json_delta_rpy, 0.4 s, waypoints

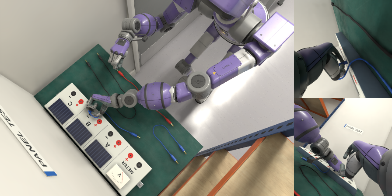R 559 -204 134, 75 34 -57, 52 24 82, 11, tips 18 29 107, 18 65 107, 6 44 74, -10 40 66. L 780 -162 56, 94 -1 -35, 2 100 2, 0, tips 15 -36 106, 18 -56 109, 6 -45 62, -10 -43 56. Base. Camera 760 210 1123, -20 -21 -96, -71 70 -1

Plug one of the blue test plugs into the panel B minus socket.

{"right": {"position": {"x": 2.1, "y": -0.3, "z": -1.3}, "rotation": {"roll": -0.1, "pitch": 0.1, "yaw": -0.1}, "thumb": {"thumb_x": -0.5, "thumb_y": -0.6, "thumb_z": -0.5}, "index": {"index_x": -0.1, "index_y": 0.1, "index_z": 0.0}, "middle": {"middle_x": 0.0, "middle_y": 0.6, "middle_z": 0.1}, "ring": {"ring_x": 0.0, "ring_y": 0.0, "ring_z": 0.1}}, "left": {"position": {"x": 0.2, "y": 0.5, "z": -2.3}, "rotation": {"roll": 0.5, "pitch": 0.5, "yaw": 0.1}, "thumb": {"thumb_x": 6.7, "thumb_y": -25.1, "thumb_z": -17.7}, "index": {"index_x": 6.2, "index_y": 24.7, "index_z": -19.7}, "middle": {"middle_x": 0.0, "middle_y": 0.0, "middle_z": 0.1}, "ring": {"ring_x": 0.0, "ring_y": 0.0, "ring_z": 0.1}}, "base": {"forward": -0.1, "left": 0.3, "turn_left": 0.0}}
